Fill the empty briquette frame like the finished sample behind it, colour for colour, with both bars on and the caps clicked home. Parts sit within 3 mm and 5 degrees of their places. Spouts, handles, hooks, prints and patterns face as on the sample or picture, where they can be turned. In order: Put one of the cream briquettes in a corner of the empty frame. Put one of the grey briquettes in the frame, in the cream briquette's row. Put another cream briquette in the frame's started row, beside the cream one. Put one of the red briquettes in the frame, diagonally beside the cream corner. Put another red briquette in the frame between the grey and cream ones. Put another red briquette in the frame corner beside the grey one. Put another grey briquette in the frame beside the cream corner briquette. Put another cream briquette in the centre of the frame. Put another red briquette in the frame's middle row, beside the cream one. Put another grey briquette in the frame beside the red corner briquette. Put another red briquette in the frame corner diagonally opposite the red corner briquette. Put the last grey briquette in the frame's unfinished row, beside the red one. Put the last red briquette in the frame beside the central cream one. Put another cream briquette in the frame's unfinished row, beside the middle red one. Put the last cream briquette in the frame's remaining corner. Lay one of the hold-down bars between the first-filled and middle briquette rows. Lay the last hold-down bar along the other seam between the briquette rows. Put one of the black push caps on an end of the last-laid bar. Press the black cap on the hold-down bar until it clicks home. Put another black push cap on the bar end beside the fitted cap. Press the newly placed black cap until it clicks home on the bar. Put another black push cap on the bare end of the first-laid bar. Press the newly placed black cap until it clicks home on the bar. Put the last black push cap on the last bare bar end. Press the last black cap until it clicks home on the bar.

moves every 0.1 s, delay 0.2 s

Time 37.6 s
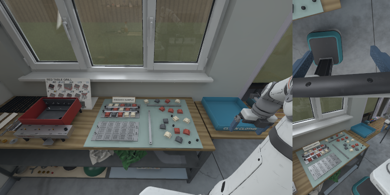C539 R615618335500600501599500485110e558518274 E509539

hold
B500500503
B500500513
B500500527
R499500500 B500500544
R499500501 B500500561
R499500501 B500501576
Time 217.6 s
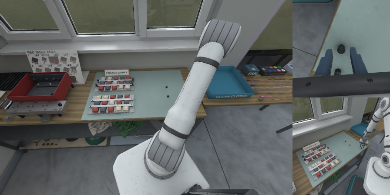C552 R568688369500600500446500584032e552542342 E473552

R500506500
hold
hold
R500500499500500500477
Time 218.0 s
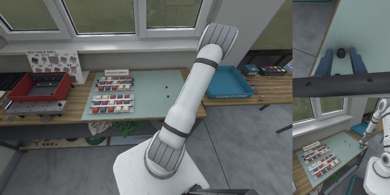C552 R568691369500600500446500584032e554544344 E473552

hold
R500500500
hold
hold
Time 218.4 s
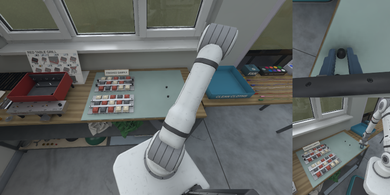C552 R568691369500600500446500584016e554544344 E473552

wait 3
R500494500
R499487500
R493477501
R483470502500501500500
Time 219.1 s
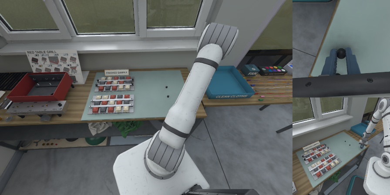C552 R567688369500600500446500584016e553542342 E473552

R466473504500503500500
R452481506500504500500
R443488507500504501500
R442491507500504501500
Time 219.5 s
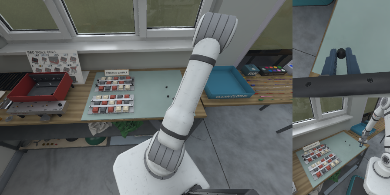C552 R555678370501600500449500586016e541534338 E473552

R441493506500504501500
R441494507500505500500
R441496507500505500500
R441496507500504501500
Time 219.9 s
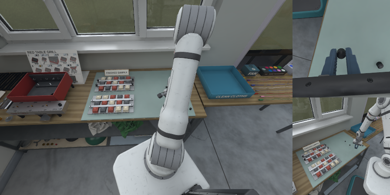C552 R531675373500600500454500589016e525530339 E473552

R441497507500504501500
R441498508500505501500
R441500508500505501500
R441501508500505501500
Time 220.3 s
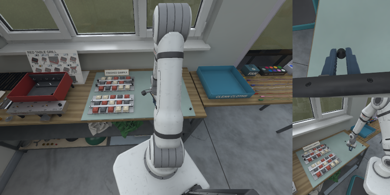C552 R506674375500600500460500592016e510530339 E473552

R441503508500504501500
R441504508501504501500
R447505507500504500500
R455505506500504500500
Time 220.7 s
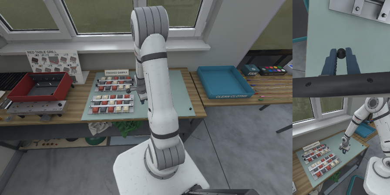C552 R482675378500600500465500594016e495533340 E473552

R468504504
R480502502500502501500
R491501501
R497500501
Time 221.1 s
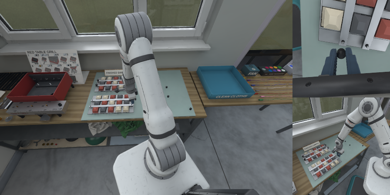C552 R468676379500600500469500595016e487536340 E473552

hold
hold
R500504500
R500508500
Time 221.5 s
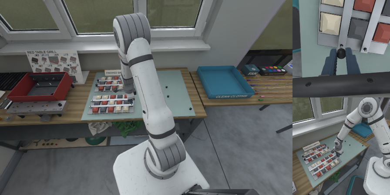C552 R467676380499600500470500595016e486536340 E473552

R500513500
R501516500
R501516500
R500512501
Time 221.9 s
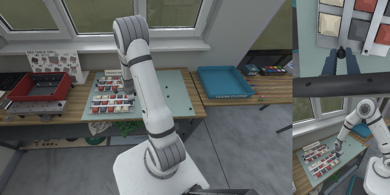C552 R467681380499600500470500595016e485539343 E473552

R500508500
R500505500
hold
hold
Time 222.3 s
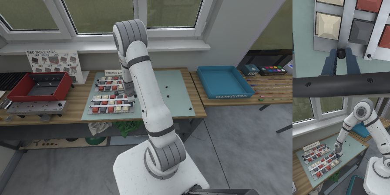C552 R467685380499600500470500595016e484542346 E473552

R500500500500499500510
R500499500500499500508
R500498500
R500496499
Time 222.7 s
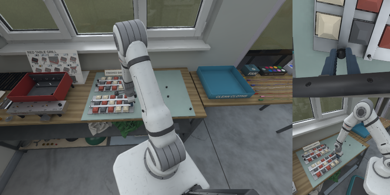C552 R467685380499600500469500595020e484542345 E473552

R500494500
R500492500
R501492500
R501493500500500500476
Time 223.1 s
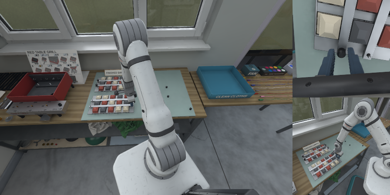C552 R467683380499600500469500595024e484541345 E473552

R500495500
hold
hold
R500501500
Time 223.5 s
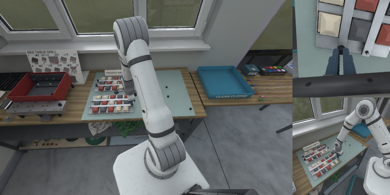C552 R467681380499600500469500595000e485539343 E473552

R500503500
R500505500
R500507500
R500509500
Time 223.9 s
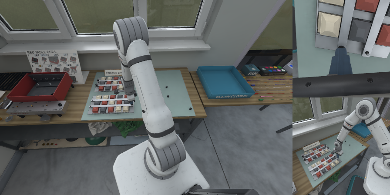C552 R467682380499600500469500595000e485540344 E473552

R500512500
R500515500
R500516500
R501516500
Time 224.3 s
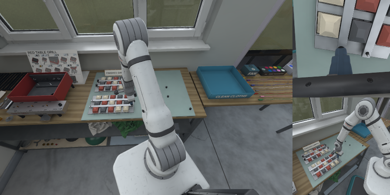C552 R467682381499600501469499595000e484540345 E473552

hold
hold
R499501502500500500510
R499501502500500500505
hold
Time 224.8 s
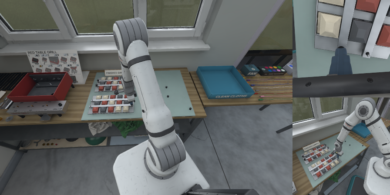C552 R467682381499600501469499595000e484540345 E473552

hold
hold
R501497501
R505492502500498500500
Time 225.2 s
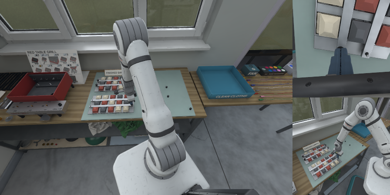C552 R467682380499600501469499595000e485540344 E473552

R518490505500495500500
R532492509500491500500
R544494514500487500500
R550496516500484500532
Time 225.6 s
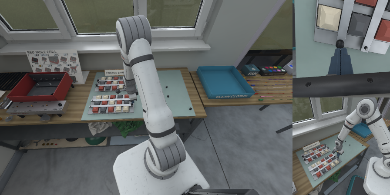C552 R474679382499600501463499593000e490538344 E473552

R554497516500484499500
R555497517500484499500
R555498517500483499500
R555499517500483500500
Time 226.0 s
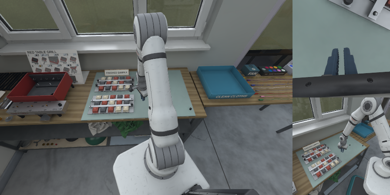C552 R495678389500600500443500582018e503537347 E473552

R554501516500484500500
R554503517500484500500
R554505517500483499500
R554506516500484499500
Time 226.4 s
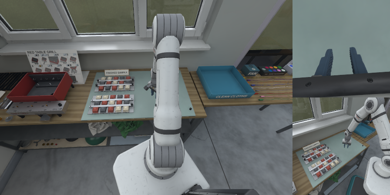C552 R515678396499600500427499569032e514538349 E473552

R548506514500486499500
R540506512500488500500
R528504509500491500500
R517503506501495499500
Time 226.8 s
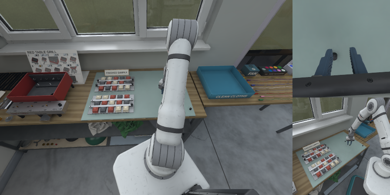C552 R537680403500600500413500550032e529544353 E473552

R508501502501498499500
hold
hold
hold
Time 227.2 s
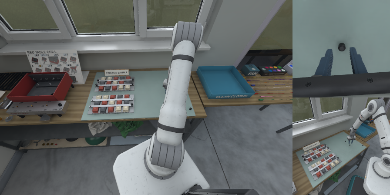C552 R542681404500600500411500546032e532546354 E473552

R500503502
R500508503
R500514503
R500518501
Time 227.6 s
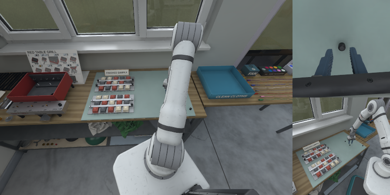C552 R542682405500600500411500546032e532547355 E473552

R500518500
R500515500
R500510500
R500506500
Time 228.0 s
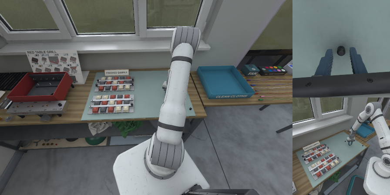C552 R542689405500600500411500546032e533552358 E473552

hold
hold
R500499500500499500477
hold
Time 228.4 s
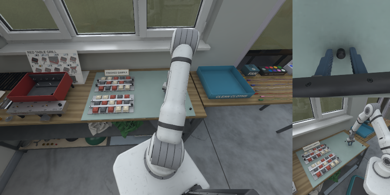C552 R542691405500600500411500546032e533553359 E473552

R500500500
hold
hold
hold
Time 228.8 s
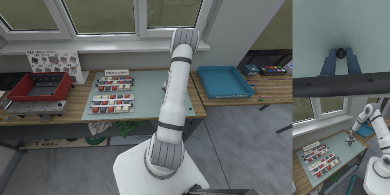C552 R542691405500600500411500545016e533553359 E473552

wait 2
R500494499
R499487499
R493477499500501500500
R483471498500502500500
R466473496500504500500
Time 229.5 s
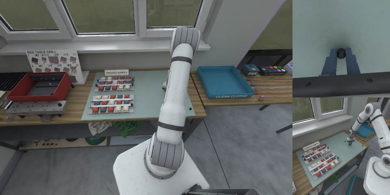C552 R542688405500600500411500545016e532549356 E473552

R452480493500505500500
R444487492500505500500
R442491493500505500500
R442494492500506501500
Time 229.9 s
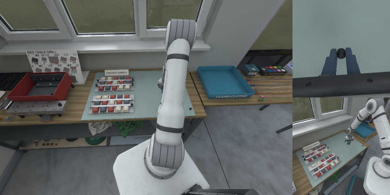C552 R527678403501600501413500550016e520541351 E473552

R442495492500506501500
R442497492500506501500
R441498493500505500500
R441500492500506500500
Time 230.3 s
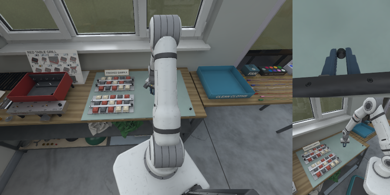C552 R503675400500600501418500557016e506539349 E473552

R443502492500506501500
R448504493500505501500
R456504495500504501500
R468503496500503500500
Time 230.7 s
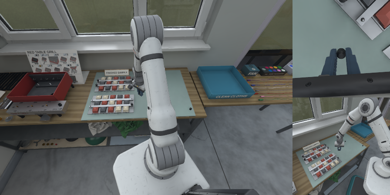C552 R482675396501600501422500563016e496539347 E473552

R480501497
R491500499500501501500
hold
R501500500
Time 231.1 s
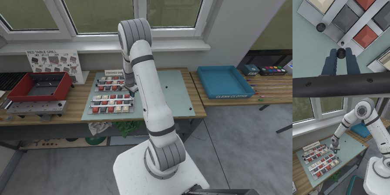C552 R467677394500600501425500566016e487541346 E473552

hold
hold
hold
R500504500
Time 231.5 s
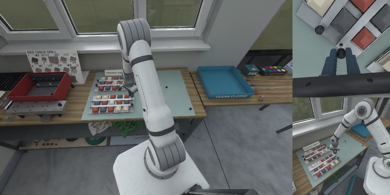C552 R467677394500600501425499567016e487541346 E473552

R500509500
R500514500
R500516500
R500514500
R500512500
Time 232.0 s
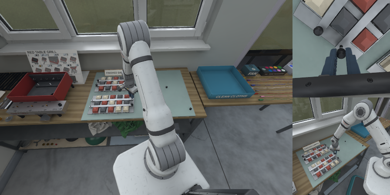C552 R467680394500600501425499567016e487543348 E473552

R500508500
R500507500
hold
hold
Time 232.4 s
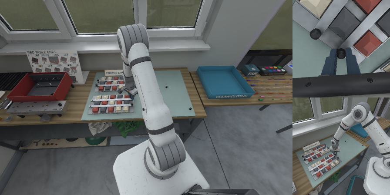C552 R467685395500600501425499567016e485547351 E473552

R500501500500500500510
R500500500500500500508
R500498500
R500495500
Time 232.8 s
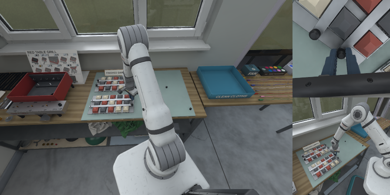C552 R467685395499600501425499567021e485547351 E473552

R500493499
R500492499
R500491500
R500492500500500500476
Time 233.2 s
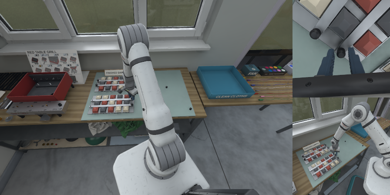C552 R467684394499600501425499567026e486546350 E473552

R500495500
R500498500
hold
R500501500
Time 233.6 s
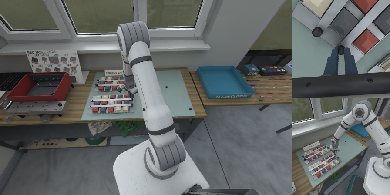C552 R467681394499600501425499567002e486544349 E473552

R500503500
R500506500
R500508500
R500510499
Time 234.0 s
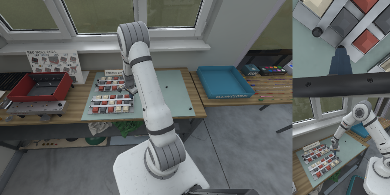C552 R466682395499600501425499567000e486545349 E473552

R500513499
R500516499
R500517500
R500518500
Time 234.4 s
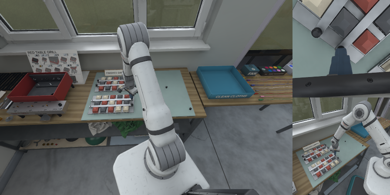C552 R466682395499600501425499567000e486545350 E473552

hold
hold
R499502502500500500510
R499502502500500500505
hold
